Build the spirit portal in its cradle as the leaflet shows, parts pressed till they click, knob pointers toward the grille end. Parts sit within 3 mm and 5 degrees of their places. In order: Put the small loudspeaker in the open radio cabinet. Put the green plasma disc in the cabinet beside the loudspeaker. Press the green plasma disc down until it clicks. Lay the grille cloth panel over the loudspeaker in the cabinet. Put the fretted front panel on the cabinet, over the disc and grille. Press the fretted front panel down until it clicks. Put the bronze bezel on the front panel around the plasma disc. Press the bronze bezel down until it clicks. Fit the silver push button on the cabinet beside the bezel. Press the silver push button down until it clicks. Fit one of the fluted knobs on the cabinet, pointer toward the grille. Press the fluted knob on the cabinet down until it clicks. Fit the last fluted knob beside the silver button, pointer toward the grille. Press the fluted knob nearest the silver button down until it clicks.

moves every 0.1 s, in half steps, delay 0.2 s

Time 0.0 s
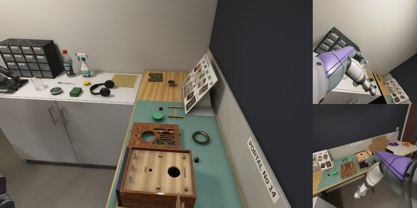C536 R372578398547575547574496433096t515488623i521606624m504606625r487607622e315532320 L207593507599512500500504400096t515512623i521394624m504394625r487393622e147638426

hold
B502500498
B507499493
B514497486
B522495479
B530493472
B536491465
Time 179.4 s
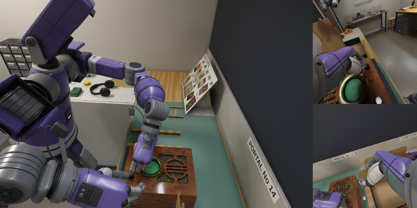C536 R488595307539571559583500444018t515524625i515569626m506544574r490540566e381595286 L483641349469595501505500600000t523429605i521425625m506456575r490460566e477595442

L499530504i499510500
L499532504i498512499
L499536506i497513499
L499538506i497514499
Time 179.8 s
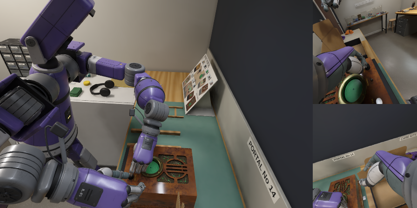C536 R488595307539571559583500444018t515524625i515569626m506544574r490540566e381595286 L483641349469595499504503600000t523429605i522426625m506456574r490460566e477596443

Li497514499
L500540508
hold
hold
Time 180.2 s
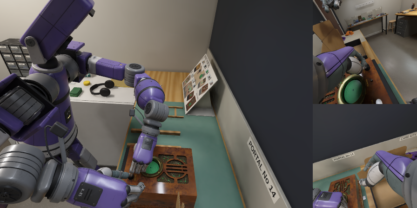C536 R488595307539571559583500444018t515524625i515569626m506544574r490540566e381595286 L482641348469595497504505600000t523430605i521427625m506456574r490460566e477597443

L500542508
hold
L500544508
hold
Lt501494495
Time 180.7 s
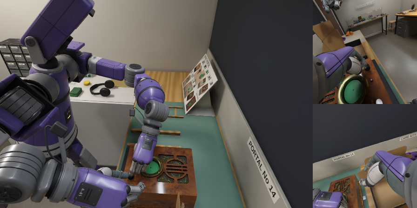C536 R488595307539571559583500444018t515524625i515569626m506544574r490540566e381595286 L483642348468595496504505600000t523430605i521428625m506456574r490460566e477597443

L500542508
L498530508i498512499
L498514508
L499502506i498513498
L499492504i499514497
L499492504i499514496
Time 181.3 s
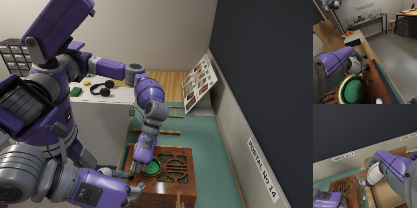C536 R488596307539571559583501444018t515524625i515569626m506544574r490540566e381595286 L483641349469595498504504600000t523430606i520426626m506456574r490460566e477597443

Li500507498
Li501502499
Li501501500
hold
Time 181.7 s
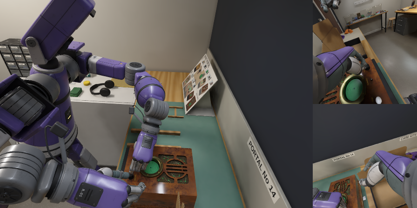C536 R488595307539571559583500444018t515524625i515569626m506544574r490540566e381595286 L483640350469595501505500600000t523430606i520427625m506456574r490460566e477595443

Li500502500
L500502500
L500508502
L499514506
L499516504
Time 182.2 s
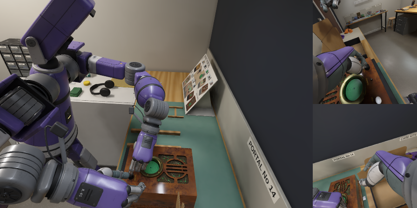C536 R488595307539571559583500444018t515524625i515569626m506544574r490540566e381595286 L483640350470595502505500600000t524429604i521424626m506456574r490460566e477595443

L500516502i499505500
L500522502i499508500
L500528502
L499532504
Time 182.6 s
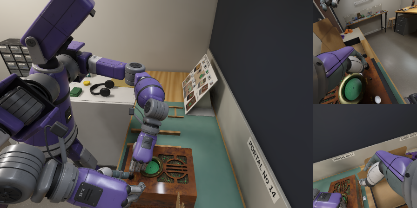C536 R488595307539571559583500444018t515524625i515569626m506544574r490540566e381595286 L482641350469595501504501600000t524428604i521424625m506457574r490460566e477596443

L501534504
L501536506
L499538506
L499540506
